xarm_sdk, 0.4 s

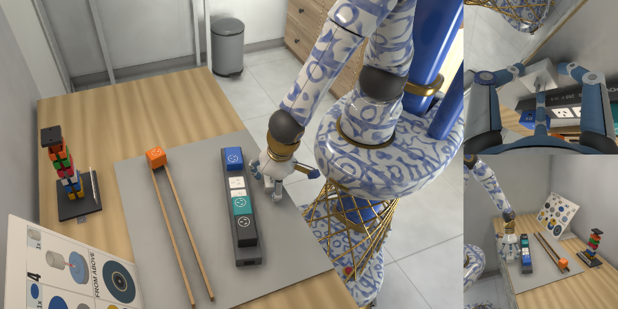R 340 -94 36, -16 -18 -97, 97 -21 -13, 60, tips 0 -38 147, 33 19 147, -33 19 147. Base. Camera 870 264 768, -51 -49 -71, -69 72 0
arm.set_servo_cartesian([340.3, -93.8, 35.6, -172.6, 12.1, 79.5])
arm.set_gripper_position(359)
arm.move_thumb(0.0, -37.8, 146.6)
arm.move_index(32.9, 18.8, 146.7)
arm.move_middle(-33.1, 19.2, 146.8)
base.move(0.0, 0.0, 0.0)

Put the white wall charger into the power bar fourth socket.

arm.set_servo_cartesian([340.4, -93.8, 35.6, -172.7, 12.1, 79.5])
arm.set_gripper_position(205)
arm.move_thumb(0.0, -25.4, 144.6)
arm.move_index(18.1, 10.7, 143.1)
arm.move_middle(-18.6, 10.6, 143.2)
